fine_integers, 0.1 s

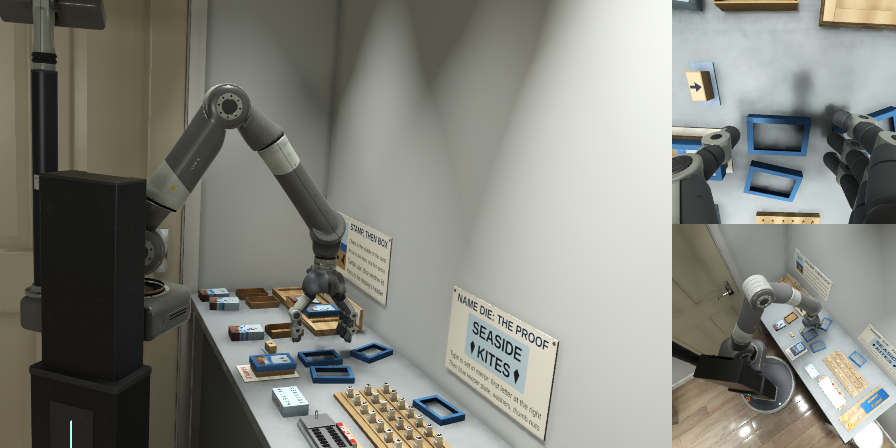R 333 -375 69, 1 -1 -100, 65 -76 1, 109, tips 0 -67 176, 30 65 178, 0 65 178, -30 65 178. Base. Camera -1189 -888 658, 94 30 -18, 32 -94 7
33259,-37486,6894,29374,10868,79,10857,0,-6688,17606,3034,6533,17805,0,6499,17833,-3035,6493,17800,0,0,0

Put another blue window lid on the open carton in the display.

31174,-38616,6213,29329,10900,19,10932,0,-6688,17597,3034,6508,17796,0,6551,17826,-3034,6509,17802,4,0,4
